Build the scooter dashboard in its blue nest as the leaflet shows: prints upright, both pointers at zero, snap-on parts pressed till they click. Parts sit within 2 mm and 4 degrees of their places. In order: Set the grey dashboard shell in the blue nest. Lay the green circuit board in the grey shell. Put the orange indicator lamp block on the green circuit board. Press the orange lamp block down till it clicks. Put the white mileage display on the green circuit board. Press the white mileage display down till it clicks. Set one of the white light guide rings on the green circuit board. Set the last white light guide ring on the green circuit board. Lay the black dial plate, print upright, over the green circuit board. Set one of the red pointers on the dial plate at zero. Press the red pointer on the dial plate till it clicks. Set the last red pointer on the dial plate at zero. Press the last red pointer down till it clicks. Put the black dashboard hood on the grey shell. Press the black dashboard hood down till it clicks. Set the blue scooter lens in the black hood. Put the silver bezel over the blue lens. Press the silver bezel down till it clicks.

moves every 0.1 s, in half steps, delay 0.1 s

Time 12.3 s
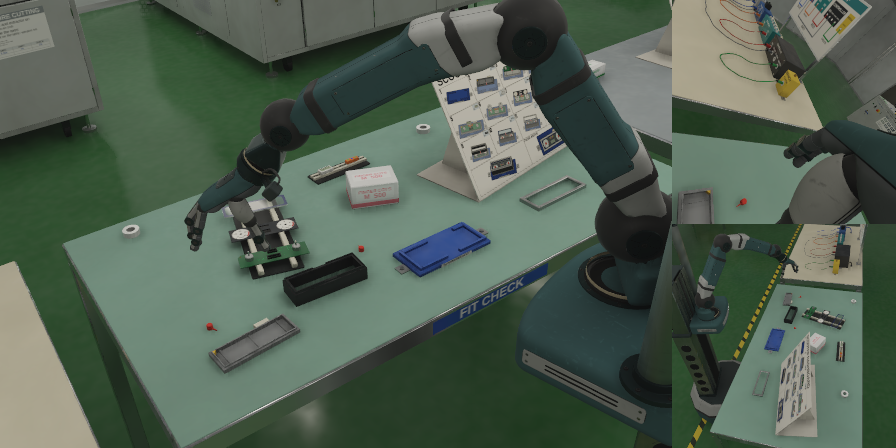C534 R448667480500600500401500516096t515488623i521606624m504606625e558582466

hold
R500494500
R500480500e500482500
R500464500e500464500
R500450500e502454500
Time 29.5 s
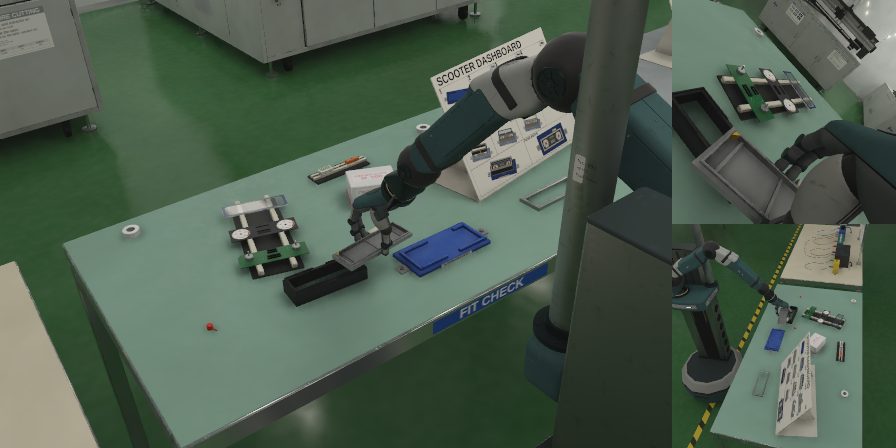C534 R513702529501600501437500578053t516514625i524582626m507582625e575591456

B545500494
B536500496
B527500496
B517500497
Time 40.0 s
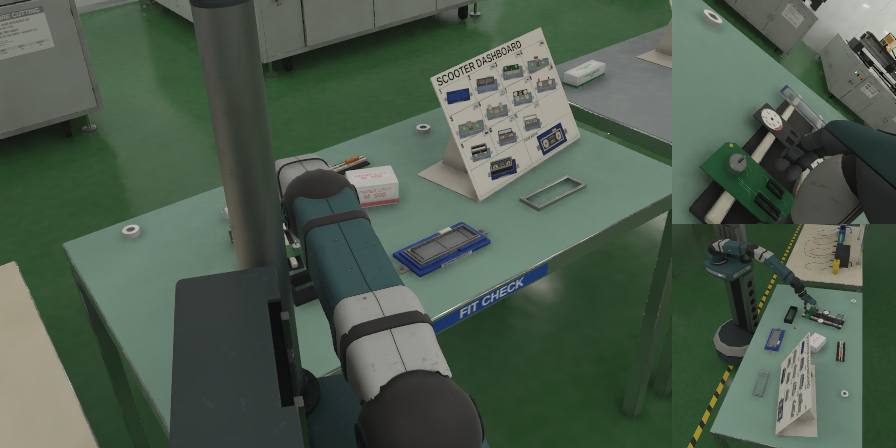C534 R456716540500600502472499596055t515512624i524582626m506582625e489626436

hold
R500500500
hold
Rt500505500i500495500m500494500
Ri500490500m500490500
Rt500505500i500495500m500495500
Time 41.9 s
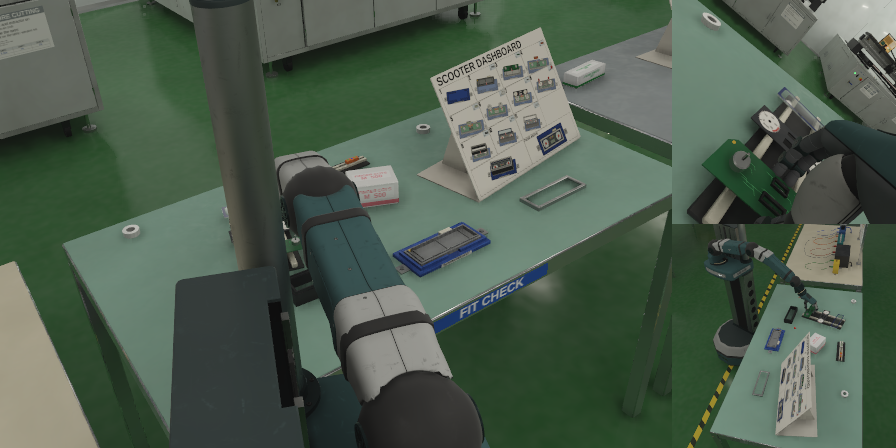C534 R456711541500600502472498596040t515517624i524573625m507573625e489622435

R501470498
R500482500t501504500i499497500m500498500
hold
hold
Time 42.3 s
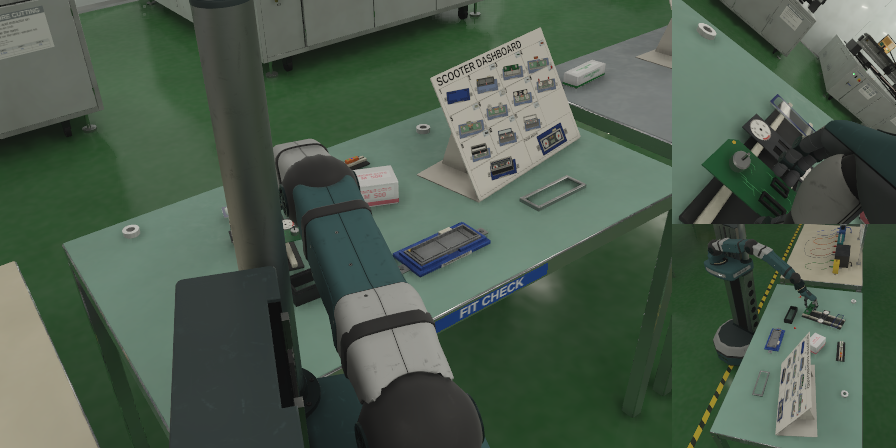C534 R456707540500600502472498596041t515517624i524573626m507573625e489619435

hold
hold
B504500504
B511500512
B519500521
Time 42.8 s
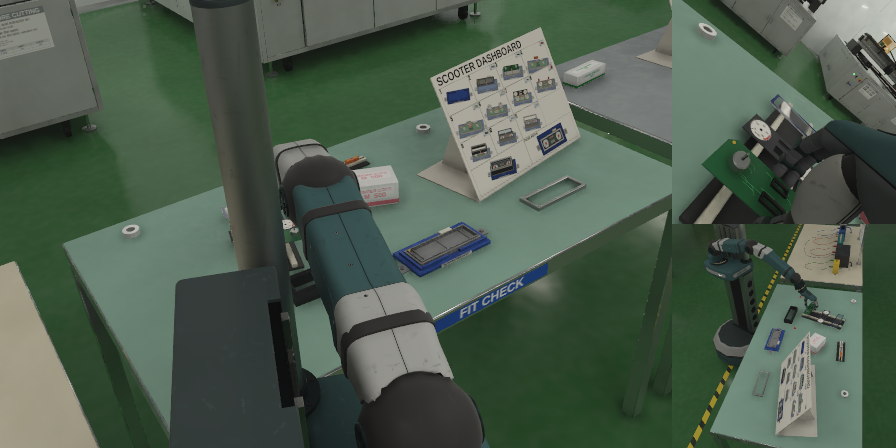C534 R455707540500600502471498596041t515517624i524572626m507573625e489619435

B527501530
R500500498 B535501538
B543502545
B549502551
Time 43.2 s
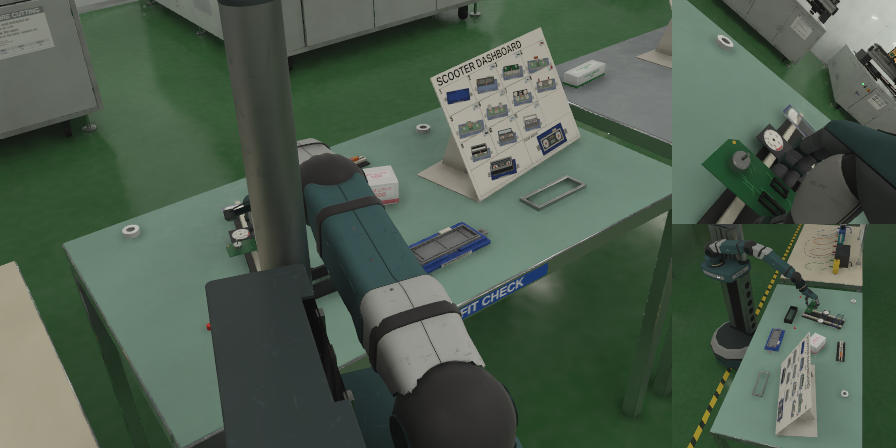C534 R450707538500600502462498593040t515517624i524572626m507573625e495619437

R500498498 B555503559
B560503564
R498500499 B565504570
B569505574
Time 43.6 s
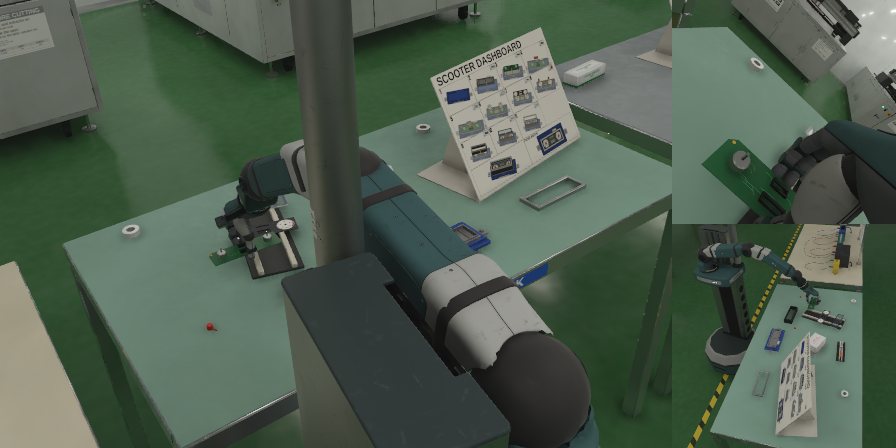C534 R441706532500600502447498585040t515517624i524572626m507573625e503619441

B571505577
B573505577
B574505578
B575506580
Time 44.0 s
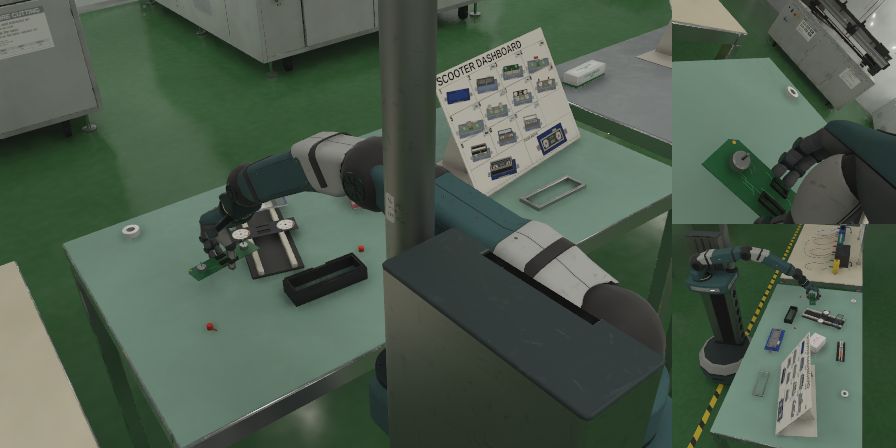C534 R431707523499600502429498570040t515517624i524572626m507573625e512619448

R498500499 B574506579
R498500499 B572505576
B568505572
B565505570
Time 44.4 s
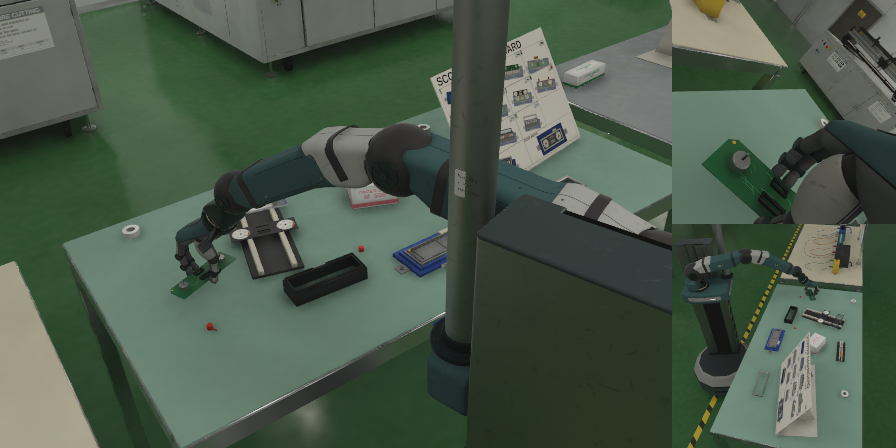C534 R423707512499600501415498553040t515517624i524572626m507573625e519619457

B561504565
B557504558
R500498502 B551503553
B543503546
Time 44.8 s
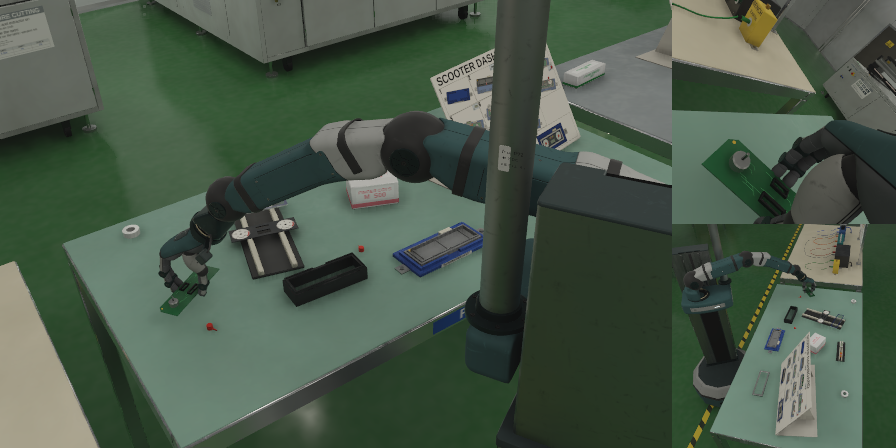C534 R418707501499600501406498535040t515517624i524572626m507573625e523619465

R500500500 B536502538
B529502529
R502500501 B521501520
B513501512
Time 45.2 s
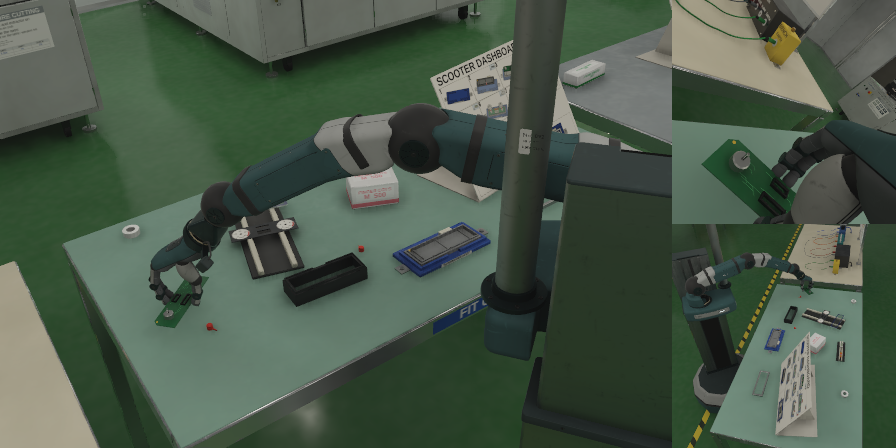C534 R417707495499600501403498525040t515517624i524572626m507573625e525619470

R500498500
hold
hold
hold
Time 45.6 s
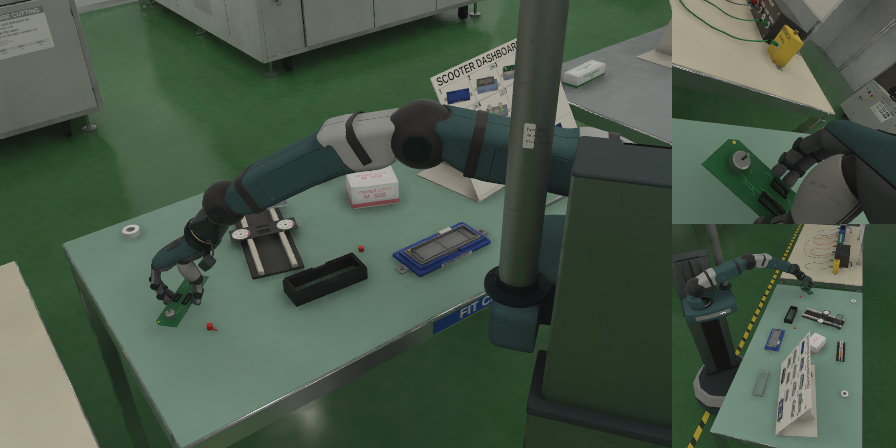C534 R417707496499600501403498525040t515517624i524572626m507573625e525619471

hold
hold
hold
hold
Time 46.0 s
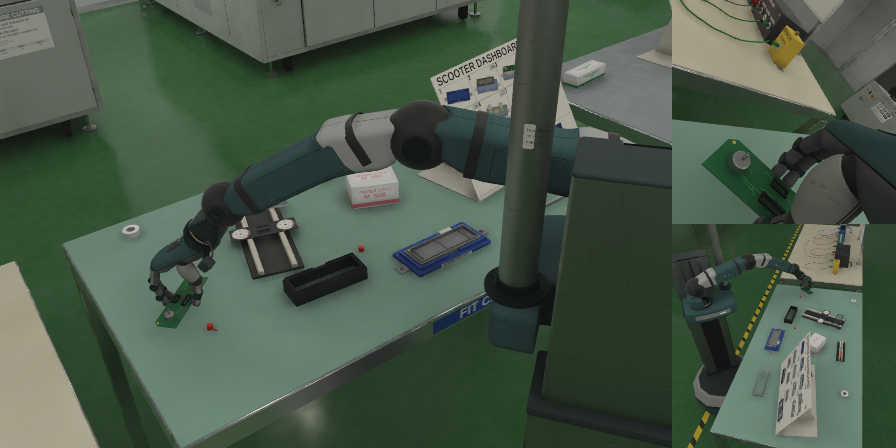C534 R417707495499600501403498524040t515517624i524572626m507573625e525619471

hold
R520496508500502500500
R545492516500504500500
R572488526500506500500
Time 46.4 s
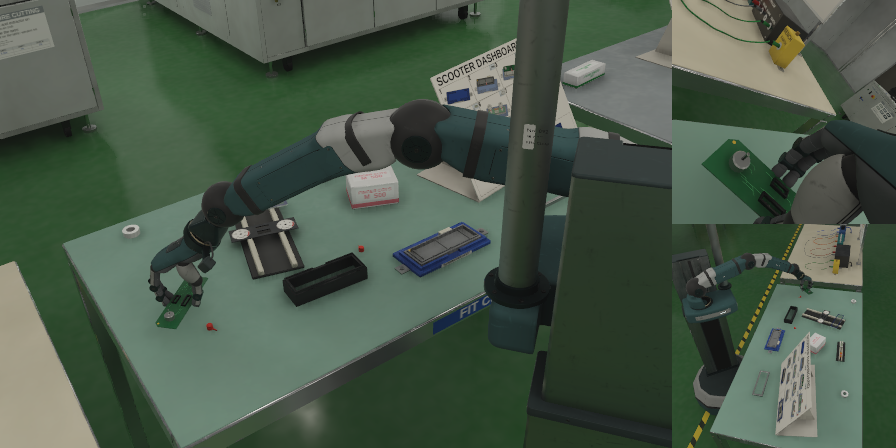C534 R418707495499600501403498524040t515517624i524572626m507573625e525617471

R588486533500508500500
R599484536500510498500
R604482539500510498500
R606482541500512498500
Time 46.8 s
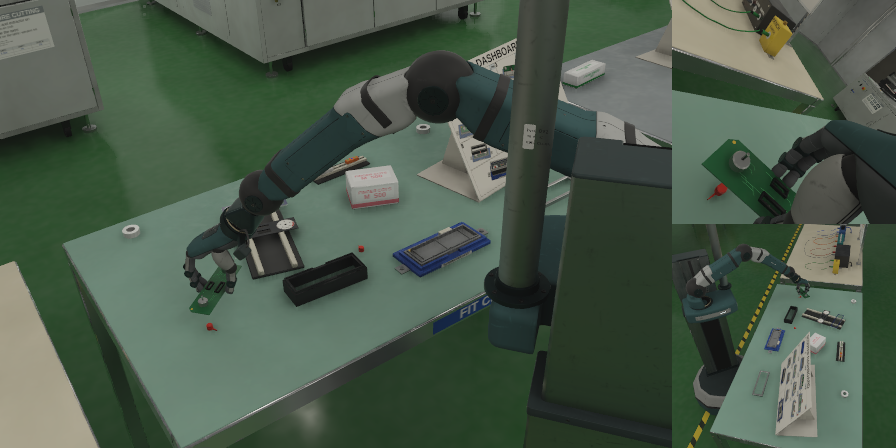C534 R438703502498600501405498531040t515517624i524572626m507573625e535596474

R607484543500512498500
R607484543500512498500
R607484543500514498500
R609486542500514498500
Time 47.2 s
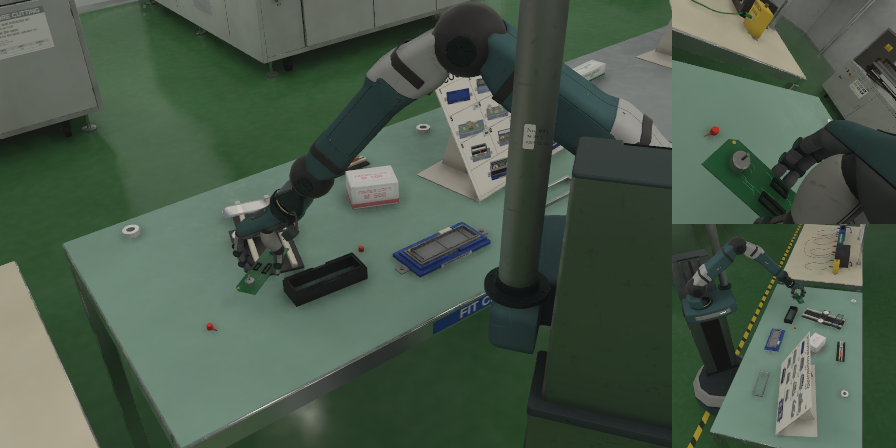C534 R457700510498600502408498538040t515517624i524572626m507573625e543586477

R609488542500516498500
R609492544500516498500
R609496544500518498500
R609502544500518498500
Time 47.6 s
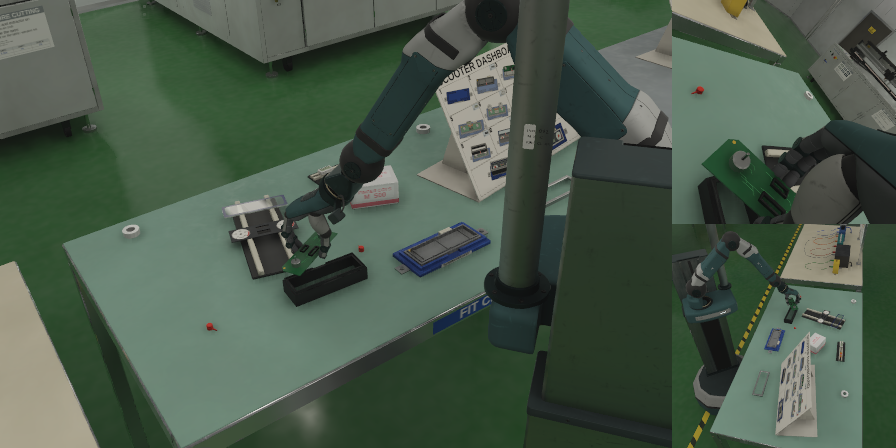C534 R482698519499600502413498550040t515517624i524572626m507573625e556575480

R609506544500518498500
R609508544500520498500
R609510546500522498500
R609510546500522498500
